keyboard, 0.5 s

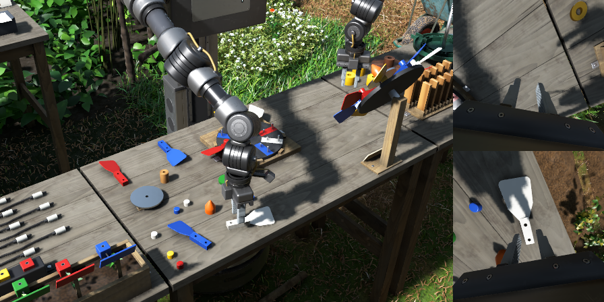R 33 1074 1157, 0 100 0, 31 0 -95, 32. L 439 974 1733, 0 100 0, 98 0 -18, 33. Base. Camera 1119, 0 59 81, 100 0 0

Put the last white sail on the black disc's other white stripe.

R> a1 f25 w2
